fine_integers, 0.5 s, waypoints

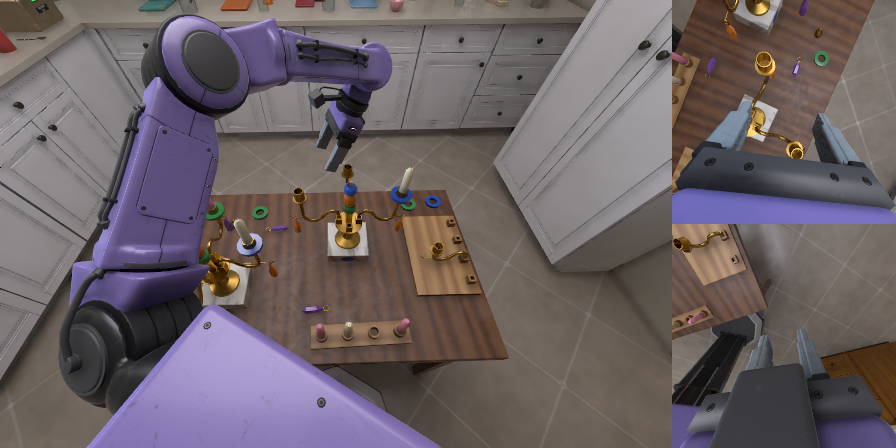R 523 -359 407, 0 0 -100, 39 -92 0, 35. L 556 301 326, -30 30 -90, 71 70 0, 80. Base. Head 29 54. Camera 114 34 747, 51 28 -81, 48 -88 0
52251,-35948,40674,30773,6281,-54,3534,55641,30099,32598,-10472,-25121,-2327,8035,0,0,0,4983,9481

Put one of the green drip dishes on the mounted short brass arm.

52239,-35924,40674,30771,6278,-58,3534,55464,40534,28752,-2026,-28435,-273,8035,1,0,-2,4966,9479
